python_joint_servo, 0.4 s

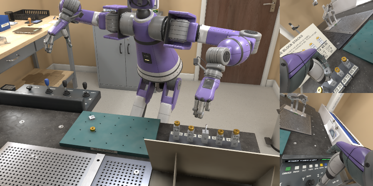R joints 121 97 -66 143 80 -91 61, 350 -332 272, 0 0 -100, 95 -30 0, 96, tips 15 -12 123, 21 106 124, 4 106 125, -13 107 122. L joints 133 104 -106 122 74 -59 23, 405 426 153, 0 -1 -100, -100 -3 0, 19, tips 15 -30 124, 24 -64 125, 6 -64 125, -10 -43 55. Torso joints 440. Camera 1225 640 695, -76 -44 -48, -50 87 -1
right.servo_j([2.105, 1.685, -1.144, 2.491, 1.404, -1.597, 1.070])
right.gripper.move(0.096)
right.move_thumb(0.015, -0.012, 0.123)
right.move_index(0.021, 0.106, 0.124)
right.move_middle(0.004, 0.106, 0.125)
right.move_ring(-0.013, 0.107, 0.122)
left.servo_j([2.319, 1.814, -1.848, 2.122, 1.296, -1.029, 0.402])
left.gripper.move(0.019)
left.move_thumb(0.015, -0.030, 0.124)
left.move_index(0.024, -0.064, 0.125)
left.move_middle(0.006, -0.064, 0.125)
left.move_ring(-0.010, -0.043, 0.055)
torso.move(0.440)

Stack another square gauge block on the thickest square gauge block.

right.servo_j([2.102, 1.685, -1.147, 2.492, 1.401, -1.594, 1.071])
left.servo_j([2.314, 1.810, -1.863, 2.118, 1.131, -1.093, 0.686])
left.gripper.move(0.005)
left.move_thumb(0.016, -0.043, 0.121)
left.move_index(0.023, -0.057, 0.123)
left.move_middle(0.005, -0.057, 0.123)
left.move_ring(-0.010, -0.042, 0.056)
torso.move(0.441)
